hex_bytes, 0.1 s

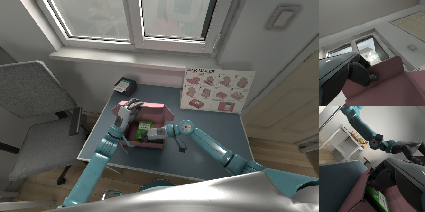R -67 588 222, -52 85 5, -85 -52 -6, 0, tips 15 41 124, 22 51 125, 4 50 124. L -85 412 321, 55 23 80, -3 97 -25, 0, tips 16 -38 124, 20 -51 125, 4 -48 125. Base. Camera 654, 0 80 60, 100 0 0

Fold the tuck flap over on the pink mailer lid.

800800800800800800FFF80080080080080080080080080080984D802861801830FFF800800800800800800800800800800800800
